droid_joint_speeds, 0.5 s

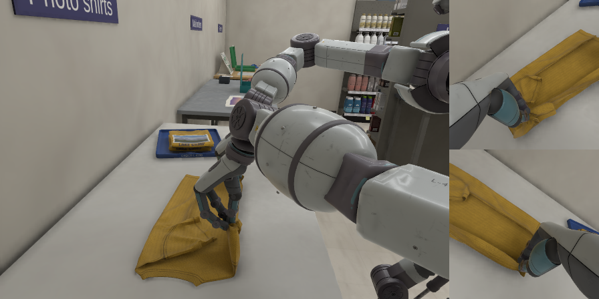R joints 128 47 -116 115 63 -64 80, 677 -154 44, -25 1 -97, 97 -5 -25, 0, tips 20 47 154, 29 59 154, 7 60 154. L joints 102 53 -78 115 61 -81 58, 681 181 88, -26 2 -97, -96 6 26, 0, tips 20 -48 153, 29 -59 154, 5 -61 155. Torso joints 407. Base. Camera 643 790 494, 7 -93 -36, -100 -9 3

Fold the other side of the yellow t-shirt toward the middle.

[0.00, 0.00, 0.00, 0.00, 0.00, 0.00, 0.00, 1.00, 0.000, 0.000, 0.000, 0.000, 0.000, 0.000, 0.000, 0.000, 0.000, 0.00, -0.01, 0.00, -0.02, 0.01, -0.02, -0.01, 1.00, 0.000, 0.000, 0.000, 0.000, 0.000, 0.000, 0.000, 0.000, 0.000, 0.000, 0.000, 0.000, 0.000]
